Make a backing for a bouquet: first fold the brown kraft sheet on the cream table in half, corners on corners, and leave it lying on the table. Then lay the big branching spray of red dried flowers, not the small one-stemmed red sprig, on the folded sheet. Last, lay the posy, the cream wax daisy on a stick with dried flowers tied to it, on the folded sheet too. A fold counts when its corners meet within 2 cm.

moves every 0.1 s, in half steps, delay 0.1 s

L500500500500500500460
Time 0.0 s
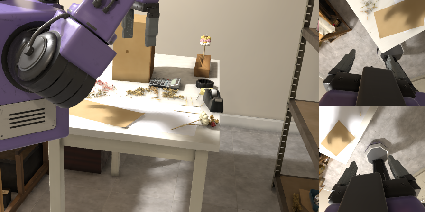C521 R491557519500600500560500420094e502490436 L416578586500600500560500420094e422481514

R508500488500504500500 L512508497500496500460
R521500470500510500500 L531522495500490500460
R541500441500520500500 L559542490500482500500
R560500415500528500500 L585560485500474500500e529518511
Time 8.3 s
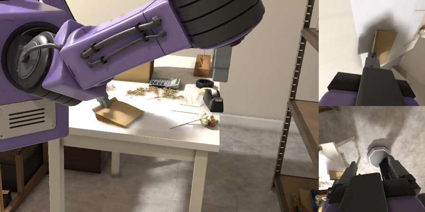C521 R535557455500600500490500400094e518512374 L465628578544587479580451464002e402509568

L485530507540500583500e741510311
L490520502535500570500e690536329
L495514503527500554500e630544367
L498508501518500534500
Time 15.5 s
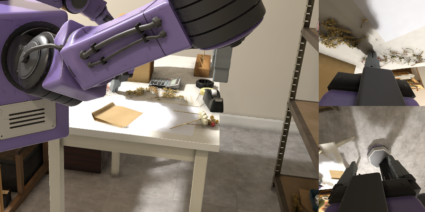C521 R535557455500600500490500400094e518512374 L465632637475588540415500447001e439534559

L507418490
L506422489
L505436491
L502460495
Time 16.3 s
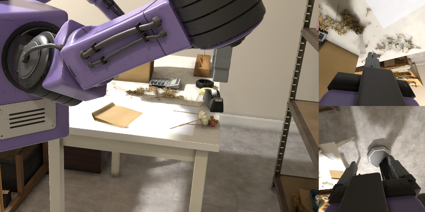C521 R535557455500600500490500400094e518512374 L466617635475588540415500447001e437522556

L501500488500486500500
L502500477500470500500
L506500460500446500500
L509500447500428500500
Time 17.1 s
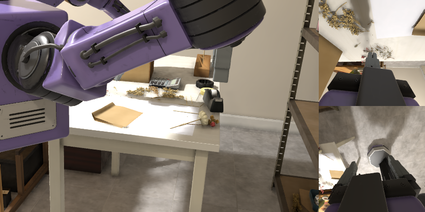C521 R535557455500600500490500400094e518512374 L468617623459588522454501411001e442528554

L516504424498404501500
L518502424498404501500
L518502425498404501500
L519500427498404501500
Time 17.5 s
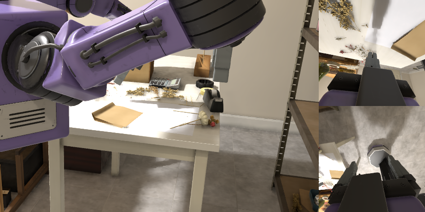C521 R535557455500600500490500400094e518512374 L470617612454589499503500400001e443536555

L521502426498402501500
L521502426498402501500
L522502428498402501500
L524504432500406500500
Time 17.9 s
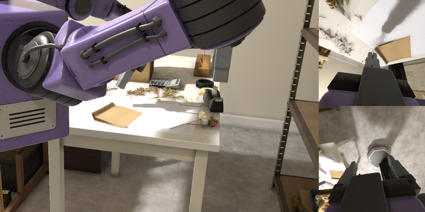C521 R535557455500600500490500400094e518512374 L473617602459588478546500411001e442539557

L521514442500418500500
L519528451500434500500
L512546468498456501500
L507560481
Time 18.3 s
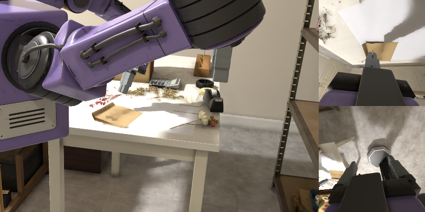C521 R535557455500600500490500400094e518512374 L477620592473588462583501444001e441534557

L501562493
L501552497
L500534500
hold
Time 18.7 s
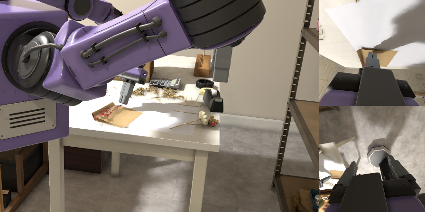C521 R535557455500600500490500400094e518512374 L477628590476588459587501450001e441540558

hold
hold
hold
L500500500502500499514
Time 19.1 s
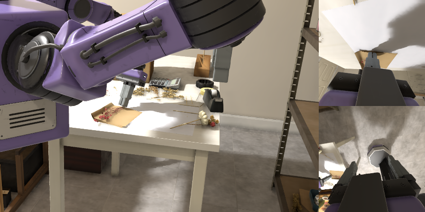C521 R535557455500600500490500400094e518512374 L477630590476588459587500450001e441542558

hold
hold
hold
L501496502
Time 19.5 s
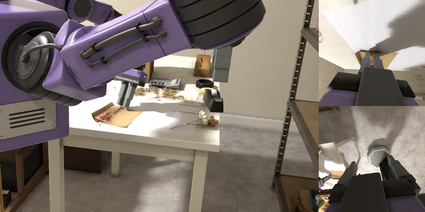C521 R535557455500600500490500400094e518512374 L477630590476588460587500450015e441541558

L507478510
L513456518
L530434521501504497500
L548426513505508491500
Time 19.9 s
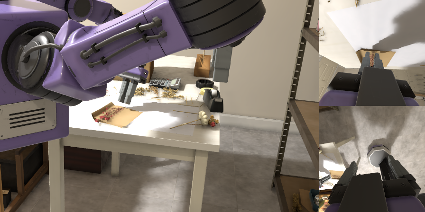C521 R535557455500600500490500400094e518512374 L478628591476589460587501450015e441541558

L580438487515520480500
L605456460525530469500
L624472438533540461500e545408417
L630480429538542458500
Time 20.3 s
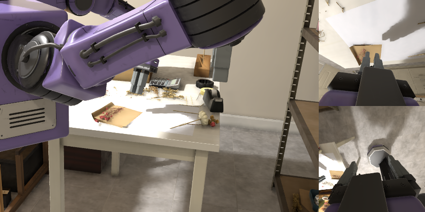C521 R535557455500600500490500400094e518512374 L491618590483593469581496441015e443536555

L633482425540544457500
L635482424537542456500
L635482424537544456500
L637480424537542456500e517466437
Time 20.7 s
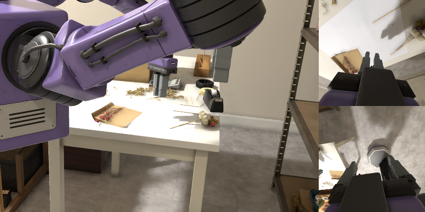C521 R535557455500600500490500400094e518512374 L511615578500600491563493423015e450524541

L634480423535542457500e509474454
L628480425533540458500e504482471
L607482437528534465500e504492480
L585484450521526473500
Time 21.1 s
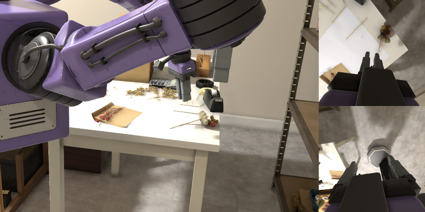C521 R535557455500600500490500400094e518512374 L532612567522597507543497410015e452519532

L554488469512516483500
hold
L511498495502502495500
hold
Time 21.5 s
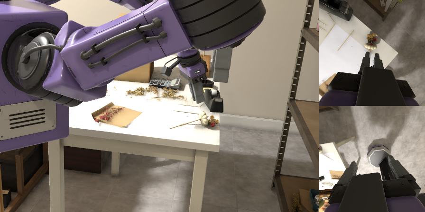C521 R535557455500600500490500400094e518512374 L540610561531594512534500406015e453519530

hold
hold
L505518506500496500540
L512536512500492500540e510538513
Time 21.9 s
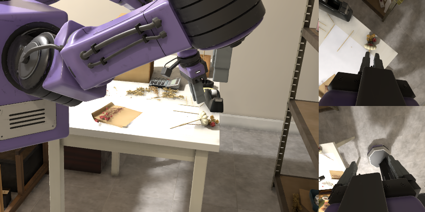C521 R535557455500600500490500400094e518512374 L541610561532594512535500406015e453519530

L518560516500490500540e517564517
L521572517500492500528
L523574516
L521568512
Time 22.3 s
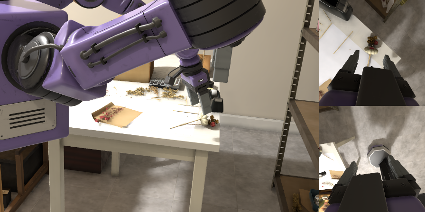C521 R535557455500600500490500400094e518512374 L543617563531594513538500408073e455527532

L519558509
L516548506
L511532504
hold
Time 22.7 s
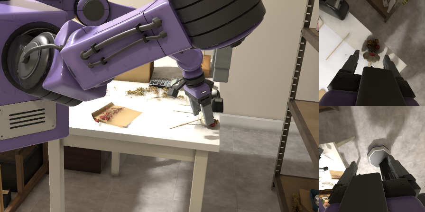C521 R535557455500600500490500400094e518512374 L546628565531594513539500408072e457539533

hold
hold
hold
L500500500500500500494
hold
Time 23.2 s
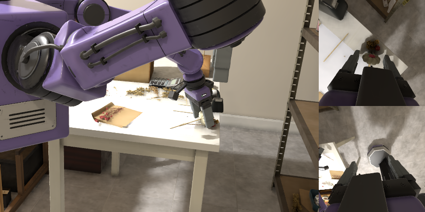C521 R535557455500600500490500400094e518512374 L547629565532594513539500408072e457542533

L500498500500500500494
L500500500500500500494
L500498500500500500494
L500500500500500500494
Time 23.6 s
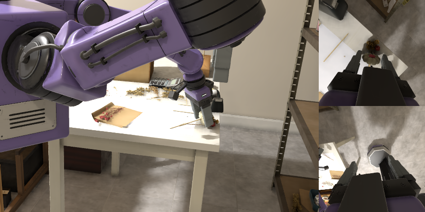C521 R535557455500600500490500400094e518512374 L547629565531594513539500408060e457542533

L500500500500500500494
L500500500500500500494
L500500500500500500494
hold
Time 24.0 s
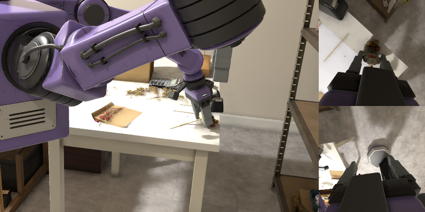C521 R535557455500600500490500400094e518512374 L547629565531594513539500408051e457542533

L498500501500500500494
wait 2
L500500500
L500496500
L500482500
L500462500
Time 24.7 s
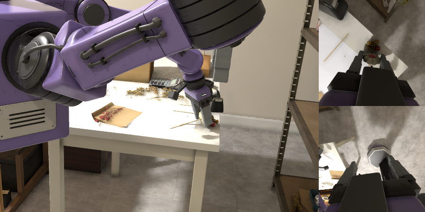C521 R535557455500600500490500400094e518512374 L547629565531594513539500408051e457542533

L500440500
L500426500
L500428500
L500440500
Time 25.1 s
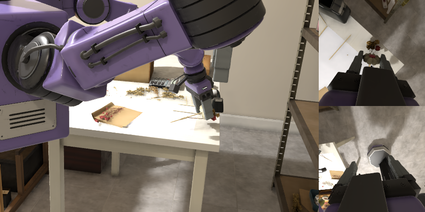C521 R535557455500600500490500400094e518512374 L547622565532594514539500408051e457536532

L498462501
hold
hold
hold
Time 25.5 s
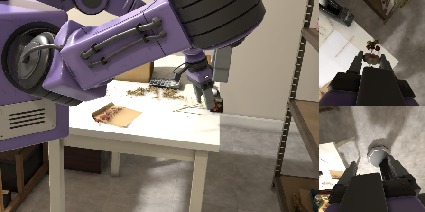C521 R535557455500600500490500400094e518512374 L547615565532594513539500408051e456531532

hold
L484500499500516500500
L465500496500534500500
L438502494500560500500
L417500492500578500500
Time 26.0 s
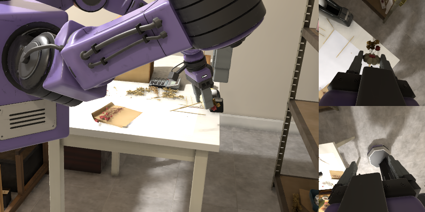C521 R535557455500600500490500400094e518512374 L545615565532594512533500406051e455528533

L402500488500592500500
L397498486498600501500
L394500485498604501500
L392500486498604501500
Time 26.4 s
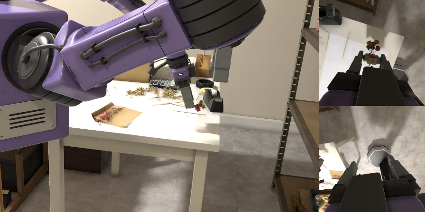C521 R535557455500600500490500400094e518512374 L531615564534594497490501401051e445518545

L390500487498604501500
L387500489498604501500
L386502491498604501500
L385502494498604501500
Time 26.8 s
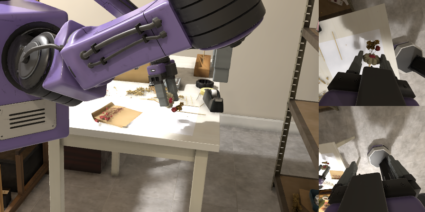C521 R535557455500600500490500400094e518512374 L517615562529594482445500417051e431517559

L383502495500604500500
L383502495500604500500
L383502495501604502500
L386504497499602503500
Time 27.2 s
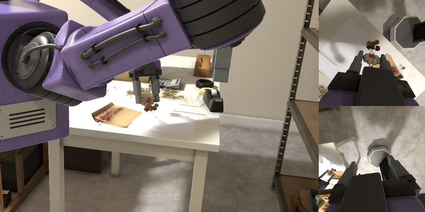C521 R535557455500600500490500400094e518512374 L497615561513594468406501465051e420518567

L398516499499592503500
L417532501499576503500
L444554502499550503500
L468570502
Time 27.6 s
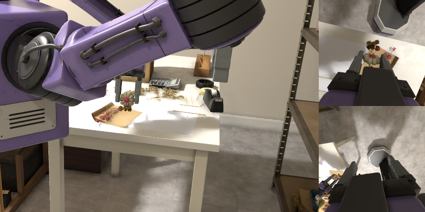C521 R535557455500600500490500400094e518512374 L483616560497594466401501510051e413520570

L485570500
L496558500
L498536501502500499500
hold
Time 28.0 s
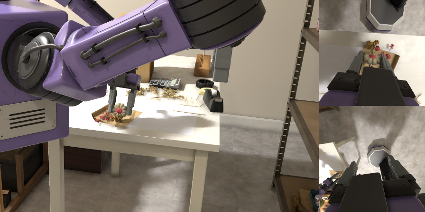C521 R535557455500600500490500400094e518512374 L477627560490594466404500526051e415525572

hold
hold
hold
L500500500500500500513
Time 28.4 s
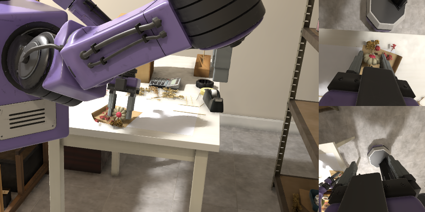C521 R535557455500600500490500400094e518512374 L477629560491594467403500526051e416526572

hold
hold
hold
L500496500
L502480508
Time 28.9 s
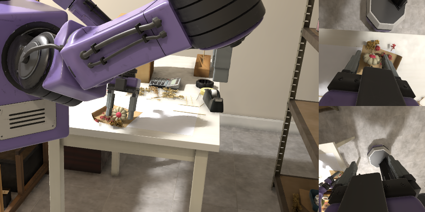C521 R535557455500600500490500400094e518512374 L477629560491594467403500526064e416526572

L502456514
L505430524
L499410531
L479402532
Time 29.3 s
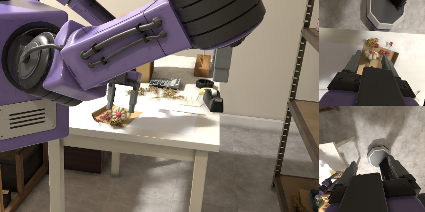C521 R535557455500600500490500400094e518512374 L478622563491594467403500526064e414524572

L454402530e427458505
L429410524
L416422519
L420440513
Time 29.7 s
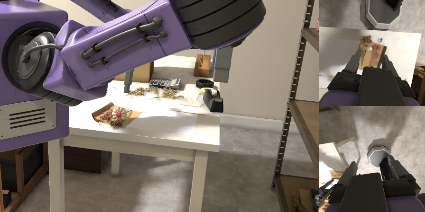C521 R535557455500600500490500400094e518512374 L473609567492594467403500526064e405517572

L435456508
L460474503
hold
L492496502
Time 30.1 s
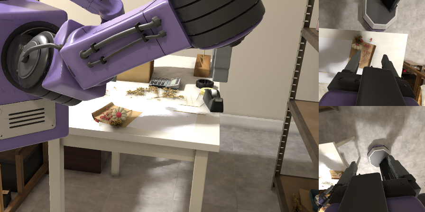C521 R535557455500600500490500400094e518512374 L462601569492594467403501526064e392514572

hold
hold
hold
hold
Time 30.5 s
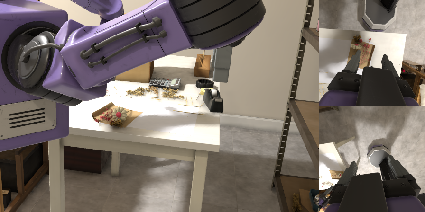C521 R535557455500600500490500400094e518512374 L461600569491594467403500526064e391513572

hold
hold
hold
hold
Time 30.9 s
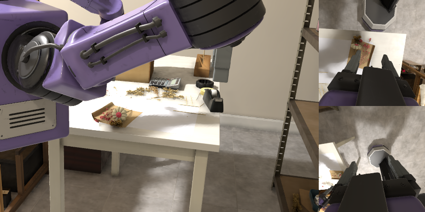C521 R535557455500600500490500400094e518512374 L461600569491594467403500526064e391513572

done
